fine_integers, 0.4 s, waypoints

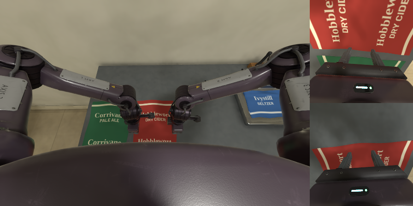R 325 -107 57, 0 -1 -100, -100 0 0, 60. L 327 102 56, 0 0 -100, -100 1 0, 59. Base. Head 0 62. Camera 120 0 730, 47 0 -88, 0 -100 0
32544,-10669,5728,22152,-22239,97,6002,32659,10195,5584,-22114,22309,37,5929,0,0,0,15,10819

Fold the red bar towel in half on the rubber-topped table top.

31771,-10699,1409,22162,-22229,98,6002,31915,10249,1349,-22195,22231,41,5929,3,-16,-1,44,10813
